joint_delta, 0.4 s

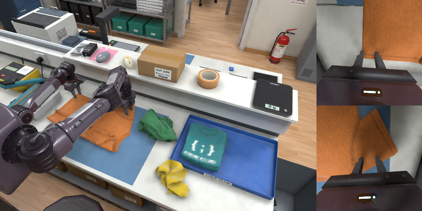R joints 89 12 -118 45 -69 19 40, 634 -179 15, 0 0 -100, 100 -8 0, 36. L joints 37 -2 -1 64 -4 -101 -88, 629 200 15, 0 0 -100, -100 8 0, 32. Torso joints 760. Base. Camera -110 -705 975, 64 28 -72, 40 -92 -1

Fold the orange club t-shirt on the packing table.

R495495497490503502497500 L501500500493500505500500 B500500500
